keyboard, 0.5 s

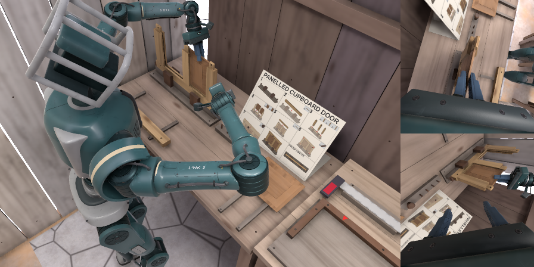R 84 823 903, 4 58 81, -46 -71 53, 73. L 9 862 1193, 22 90 -37, -74 -9 -66, 8. Base. Camera 1170, 1 75 66, 100 -1 0

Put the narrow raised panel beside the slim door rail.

L> f2 x8
